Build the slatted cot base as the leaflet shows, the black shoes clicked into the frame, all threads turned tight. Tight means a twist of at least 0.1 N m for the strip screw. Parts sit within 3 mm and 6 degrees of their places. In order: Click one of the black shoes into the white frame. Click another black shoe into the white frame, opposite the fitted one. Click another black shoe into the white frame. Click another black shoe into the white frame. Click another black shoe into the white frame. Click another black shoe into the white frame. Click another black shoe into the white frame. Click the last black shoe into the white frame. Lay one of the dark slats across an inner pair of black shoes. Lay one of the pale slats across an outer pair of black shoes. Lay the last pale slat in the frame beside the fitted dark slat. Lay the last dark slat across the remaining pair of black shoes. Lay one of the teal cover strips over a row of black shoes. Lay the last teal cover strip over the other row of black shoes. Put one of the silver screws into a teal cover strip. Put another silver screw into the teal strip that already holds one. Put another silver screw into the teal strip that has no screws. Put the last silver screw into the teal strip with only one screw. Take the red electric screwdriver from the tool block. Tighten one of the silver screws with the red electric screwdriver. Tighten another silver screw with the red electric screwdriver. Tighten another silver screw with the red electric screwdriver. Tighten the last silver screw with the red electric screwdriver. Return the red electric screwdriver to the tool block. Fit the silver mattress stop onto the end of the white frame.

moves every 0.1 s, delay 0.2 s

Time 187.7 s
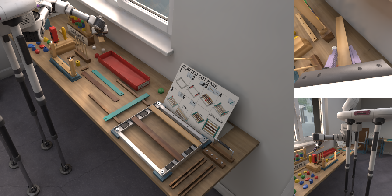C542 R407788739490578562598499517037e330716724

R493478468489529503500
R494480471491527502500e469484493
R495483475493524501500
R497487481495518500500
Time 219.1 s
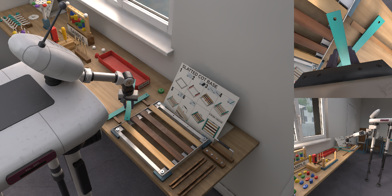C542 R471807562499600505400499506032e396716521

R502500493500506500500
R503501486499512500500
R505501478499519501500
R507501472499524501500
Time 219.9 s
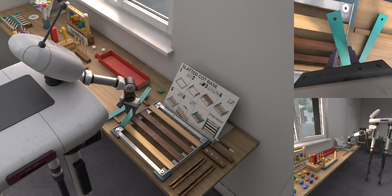C542 R475807547500600502412499548032e395714521

R505501482499516500500
R503501488499511500500
R502501494
R501500498500502500500
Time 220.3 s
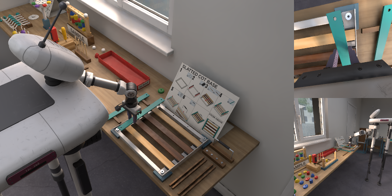C542 R477808537500600500431500572032e396713521

hold
hold
R495503506
R491507511
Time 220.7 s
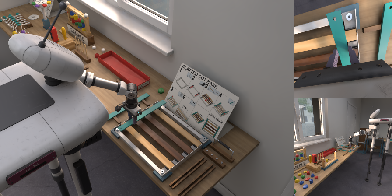C542 R478808536500600500433500575032e396713521

R488511515
R487513516
R490513511
R495511505
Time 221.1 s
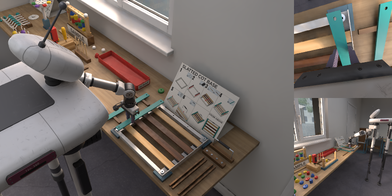C542 R474812541500600500433500575032e395715520

R499508502
R500505500e500507500
R500503500
R500503500
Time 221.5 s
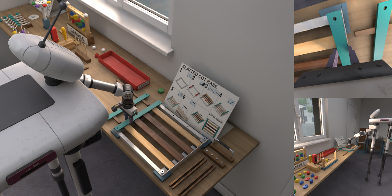C542 R472816543500600500433500575032e394717520

hold
hold
R500501500
R500500500500500500512
R500499500
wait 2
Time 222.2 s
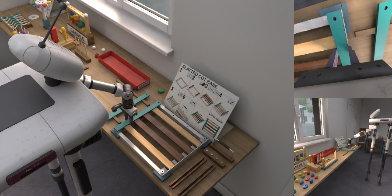C542 R472817543500600500433500575032e393718520

hold
hold
R500499500
R500493500
R501487500500500500503
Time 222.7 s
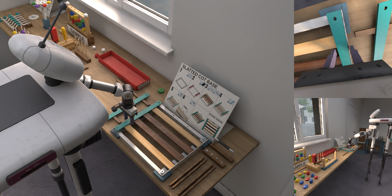C542 R472816543500600500433500575044e393718520

R503484503
R505484506
R506489508
R506494507
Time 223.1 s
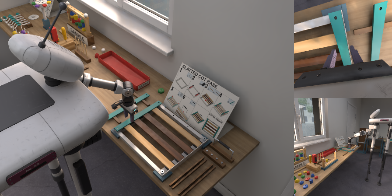C542 R472811544500600500433500574044e393715520

R504498504
hold
R500500500
hold
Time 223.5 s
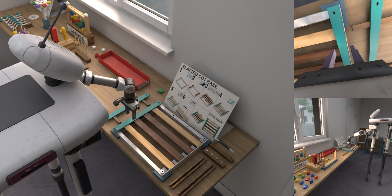C542 R475808547500600500433500575047e395714521

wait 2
B500503500
B498509500
B495517500
B493525501
B492532501
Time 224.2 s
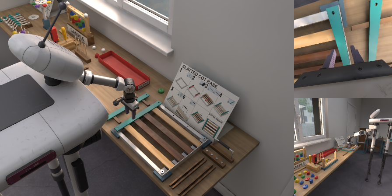C542 R473808547500600500433500575047e394714522

B492536501
B491536501
B491533501
B493529500
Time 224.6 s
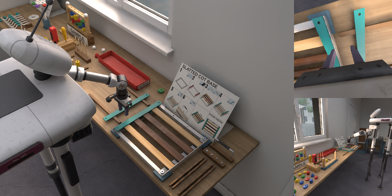C542 R462808555500600500433500574047e383714529

B495522500
B497514500
hold
hold
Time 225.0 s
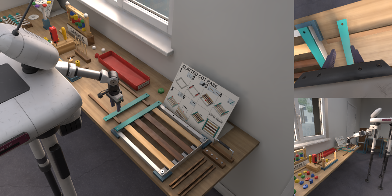C542 R450808563500600500433501574047e371714537

hold
hold
hold
hold
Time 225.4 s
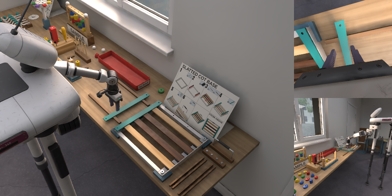C542 R450808563500600500433500574047e370714537

hold
R503503504
R506506508
R507506508
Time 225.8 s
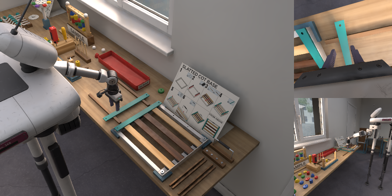C542 R450808564500600500433500574047e370714537

R505505506
R502502503
hold
R500500501
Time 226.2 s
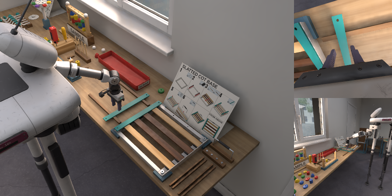C542 R452811567500600500433500574047e374716539

hold
R500502500
R500507500
R500514500
R499519500
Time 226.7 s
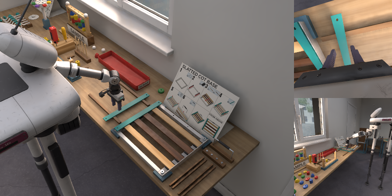C542 R452811567500600500433500574047e374716539

R499519500
R499517500
R499513500
R500508499
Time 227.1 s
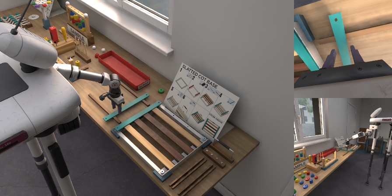C542 R452818567500600500433500574047e375720540

R500503500
hold
R500499500500501500460
R500499500500501500460
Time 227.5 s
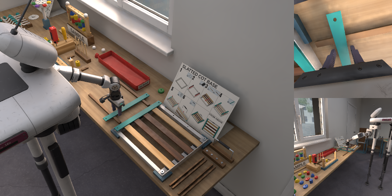C542 R452822567500600500433500574047e375723540

R500500500500500500460
hold
hold
R500500500500500500466
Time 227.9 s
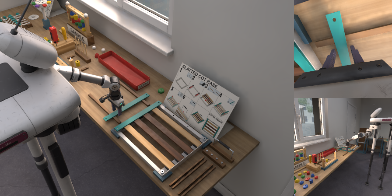C542 R452822567500600500434500575041e375723540

hold
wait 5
R500489500
R502478498
R511476487
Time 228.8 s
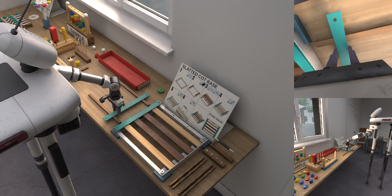C542 R452822567500600500434500575032e375723540

R521479476
R530483465e514495506
R536486458
R539490455500500499500
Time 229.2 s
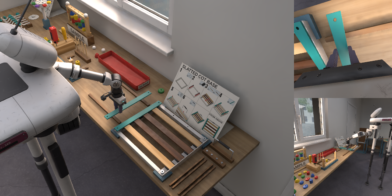C542 R456813561500600500433500575032e377717541

R539494454
R539497454
R540499454
R540500455e545512508
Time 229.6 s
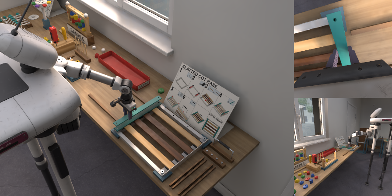C542 R473808543500600500433500574032e388716545

R539500454
R539500454
R540500455
R540500455
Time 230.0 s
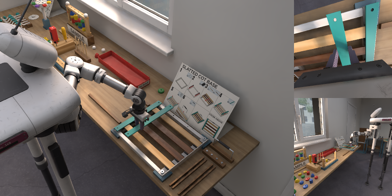C542 R490808523500600500433500574032e408720549

R540500454
R540499454e555510487
R539499455e553513483
R535500459e547508482
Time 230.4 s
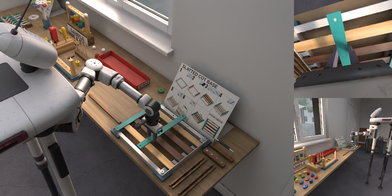C542 R508808503500600500433500574032e433723547

R531500464e540506482
R523499474
R515500483
R508500492
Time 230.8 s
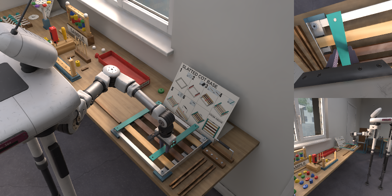C542 R525808484500600500433500575032e457728537

hold
hold
hold
R504503494
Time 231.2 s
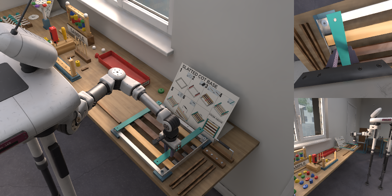C542 R527808481500600500433500575032e459728536

R509507488
R513511484
R514513484500499500500
R510512489
